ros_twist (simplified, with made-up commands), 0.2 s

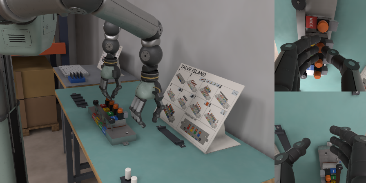R 522 -295 156, 0 0 -100, -94 -34 0, 39, tips 0 -29 145, 23 27 147, 0 27 147, -23 27 147. L 389 17 135, 0 0 -100, 93 36 0, 4, tips 0 11 145, 23 -9 147, 0 -10 147, -23 -9 147. Base. Camera 399 -1098 534, 10 94 -32, 100 -9 4

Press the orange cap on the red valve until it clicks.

right_twist: {linear: {x: 0.000, y: 0.002, z: 0.000}, angular: {x: 0.00, y: 0.00, z: 0.00}}
right_gripper: {position: 0.039}
right_thumb: {thumb_x: 0.000, thumb_y: 0.000, thumb_z: 0.000}
right_index: {index_x: 0.000, index_y: 0.000, index_z: 0.000}
right_middle: {middle_x: 0.000, middle_y: 0.000, middle_z: 0.000}
right_ring: {ring_x: 0.000, ring_y: 0.000, ring_z: 0.000}
left_twist: {linear: {x: -0.040, y: 0.122, z: -0.003}, angular: {x: 0.00, y: 0.00, z: 0.00}}
left_gripper: {position: 0.000}
left_thumb: {thumb_x: 0.000, thumb_y: -0.006, thumb_z: -0.001}
left_index: {index_x: 0.000, index_y: 0.006, index_z: 0.001}
left_middle: {middle_x: 0.000, middle_y: 0.012, middle_z: 0.000}
left_ring: {ring_x: 0.000, ring_y: 0.008, ring_z: -0.001}
cmd_vel: {linear: {x: 0.000, y: 0.000}, angular: {z: 0.00}}
